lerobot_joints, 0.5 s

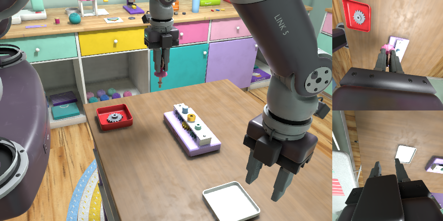R joints 9 31 28 81 0 40 151, 486 -261 211, -1 1 -100, -35 94 1, 42. L joints 10 35 21 85 1 39 -101, 492 261 213, 1 0 -100, 100 0 1, 14. Torso joints 790. Base. Camera 177 -523 594, 33 77 -54, 93 -38 3
{"right_j1.pos": 9.1, "right_j2.pos": 31.3, "right_j3.pos": 28.1, "right_j4.pos": 81.0, "right_j5.pos": 0.1, "right_j6.pos": 40.2, "right_j7.pos": 150.5, "right_grip.pos": 44, "left_j1.pos": 10.0, "left_j2.pos": 35.0, "left_j3.pos": 21.3, "left_j4.pos": 84.5, "left_j5.pos": 0.7, "left_j6.pos": 39.0, "left_j7.pos": -100.7, "left_grip.pos": 15, "t1.pos": 789.6, "forward.pos": 0.0, "left.pos": 0.0, "turn_left.pos": 0.0}

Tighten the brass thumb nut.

{"right_j1.pos": 9.2, "right_j2.pos": 31.4, "right_j3.pos": 28.0, "right_j4.pos": 80.8, "right_j5.pos": 0.2, "right_j6.pos": 40.3, "right_j7.pos": 150.4, "right_grip.pos": 44, "left_j1.pos": 4.8, "left_j2.pos": 37.6, "left_j3.pos": 20.3, "left_j4.pos": 81.6, "left_j5.pos": 1.0, "left_j6.pos": 40.4, "left_j7.pos": -95.7, "left_grip.pos": 9, "t1.pos": 789.6, "forward.pos": -0.1, "left.pos": 0.1, "turn_left.pos": 0.0}
